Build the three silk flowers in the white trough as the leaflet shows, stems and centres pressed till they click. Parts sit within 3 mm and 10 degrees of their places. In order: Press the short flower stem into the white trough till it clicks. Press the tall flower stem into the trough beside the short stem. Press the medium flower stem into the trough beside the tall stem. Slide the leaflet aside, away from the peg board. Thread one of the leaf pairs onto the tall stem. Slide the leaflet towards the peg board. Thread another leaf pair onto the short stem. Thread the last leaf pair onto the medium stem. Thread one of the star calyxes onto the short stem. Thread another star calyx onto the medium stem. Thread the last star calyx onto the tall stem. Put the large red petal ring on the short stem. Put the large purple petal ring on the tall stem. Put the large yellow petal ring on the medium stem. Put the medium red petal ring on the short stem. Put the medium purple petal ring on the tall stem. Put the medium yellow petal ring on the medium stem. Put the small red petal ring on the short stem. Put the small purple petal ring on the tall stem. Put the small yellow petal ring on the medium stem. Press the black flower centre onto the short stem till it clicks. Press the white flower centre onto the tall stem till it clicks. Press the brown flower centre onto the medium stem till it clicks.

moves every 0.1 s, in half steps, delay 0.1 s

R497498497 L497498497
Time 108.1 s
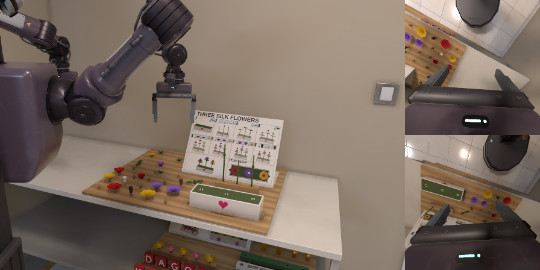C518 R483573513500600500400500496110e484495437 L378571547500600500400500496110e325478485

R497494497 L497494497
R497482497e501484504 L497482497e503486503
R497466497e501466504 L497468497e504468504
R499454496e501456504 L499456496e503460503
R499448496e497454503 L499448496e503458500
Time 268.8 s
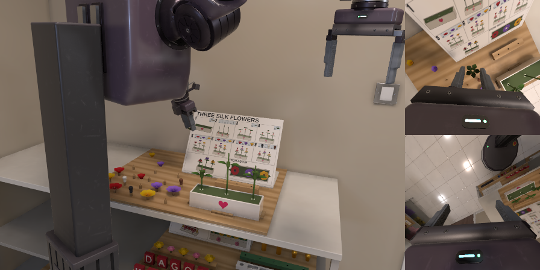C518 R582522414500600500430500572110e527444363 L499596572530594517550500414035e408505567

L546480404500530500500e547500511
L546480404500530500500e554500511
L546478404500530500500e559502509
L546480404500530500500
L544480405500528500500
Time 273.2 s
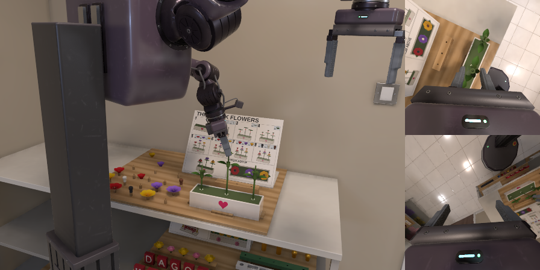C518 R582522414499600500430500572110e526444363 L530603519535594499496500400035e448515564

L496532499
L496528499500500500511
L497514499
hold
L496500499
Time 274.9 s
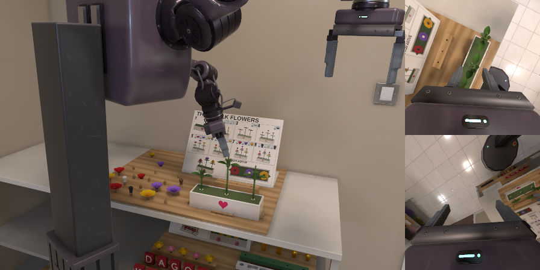C518 R582522414499600500430500572110e526444363 L525601521534594499498500400046e445515565

L436504516498494507500
L422520520498494507500
L410532521500492508500
L402538522499490509500e434498504
L398542523499490509500
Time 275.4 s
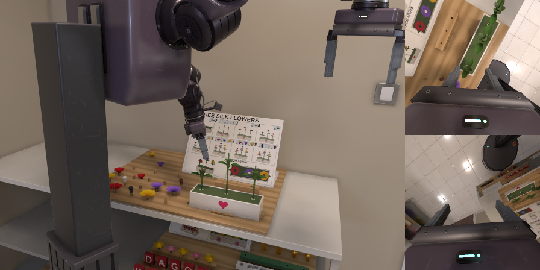C518 R582522414499600500430500572110e526444363 L505607526527596500505499400073e429514567

L396542524499492509500
L396542524499492509500
L396542524499490511500
L396540524499490511500
L396540524499492509500
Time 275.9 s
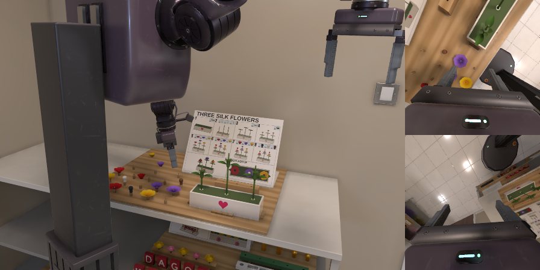C518 R582522414499600500430500572110e527444363 L476619532518598501514499401074e406513565

L396542524499492509500
L398542523499490509500
L398540523499490509500
L396540524499492511500
L398540523499492509500
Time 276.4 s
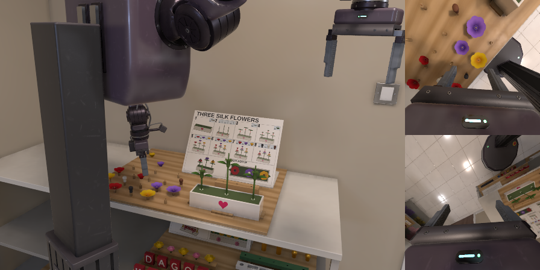C518 R582522414500600500430500572110e527444363 L445632540507600501523499403074e390509558

L402540522500490508500
L410536519500492508500
L424530517498494507500
L440522514500494506500
L454516508501496504500
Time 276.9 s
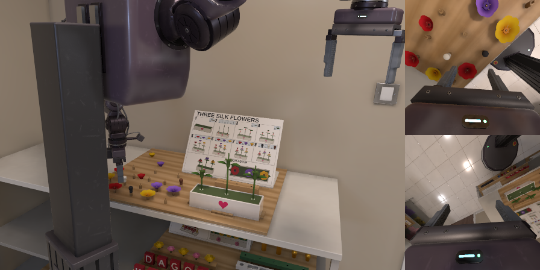C518 R582522414500600500430500572110e527444363 L425640545501600500529500404074e383506555

L472510504501498502500
L484506503501498502500
hold
hold
hold
hold
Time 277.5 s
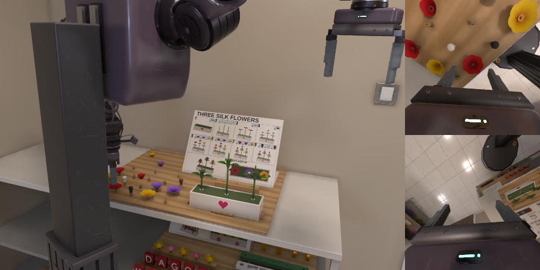C518 R582522414500600500430500572110e527444363 L421642546500600501531501405074e383506554

hold
L503498497
hold
hold
L499500498
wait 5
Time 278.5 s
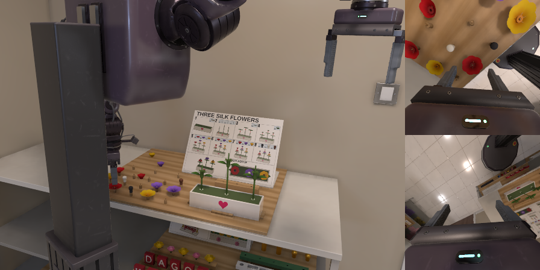C518 R582522414500600500430500572110e527444363 L421642545500600501531501405074e383507555

L499510498500500500494
L497520499e520514511
L498528501
L501530502
L497528497498500501500
